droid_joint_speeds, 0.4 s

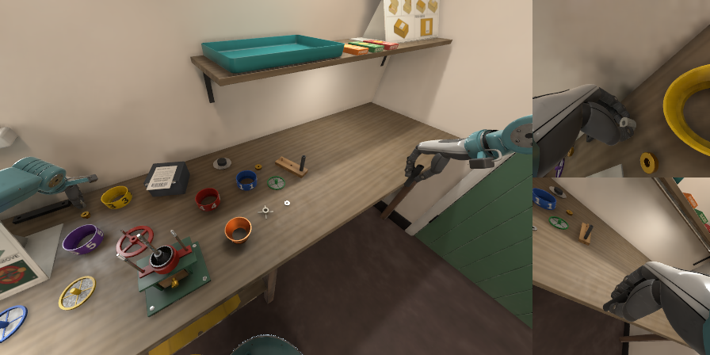R joints 93 79 -82 98 87 -55 4, 530 -424 172, 0 0 -100, 96 28 0, 7, tips 15 34 124, 24 56 126, 7 56 125. L joints 75 64 -83 56 51 -53 51, 540 655 25, -14 15 -98, -71 -71 0, 15, tips 15 -32 124, 24 -62 125, 7 -63 125. Torso joints 266. Base. Head 0 45. Camera 166 0 524, 71 0 -71, 0 -100 0

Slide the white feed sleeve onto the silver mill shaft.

[0.00, 0.00, 0.00, 0.00, 0.00, 0.00, 0.00, 1.00, 0.000, 0.000, 0.000, 0.000, 0.000, 0.000, 0.000, 0.000, 0.000, 0.00, 0.00, 0.00, 0.00, 0.00, 0.00, 0.00, 1.00, 0.000, 0.000, 0.000, -0.001, 0.003, -0.001, 0.000, 0.000, 0.000, 0.000, 0.000, 0.000, 0.000, 0.00, 0.00]
